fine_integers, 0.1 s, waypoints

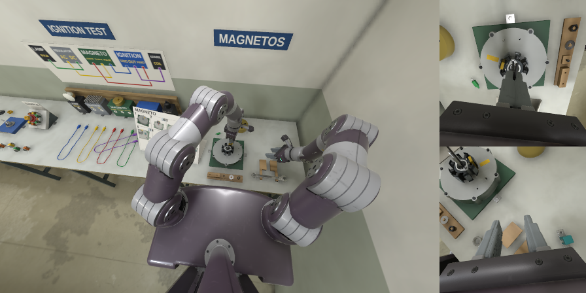R 428 -242 934, 39 48 -79, 77 -64 -1, 40. L 468 -13 966, 0 -1 -100, -96 26 0, 3. Base. Camera 9 6 1688, 49 6 -87, 11 -99 0
42806,-24160,93418,-24750,-11488,-8484,4038,46817,-1256,96638,19046,-24926,55,330,0,0,0

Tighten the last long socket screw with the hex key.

42781,-24193,93371,-24749,-11488,-8485,4038,46696,-1180,96649,24690,-19371,48,0,34,-5,0
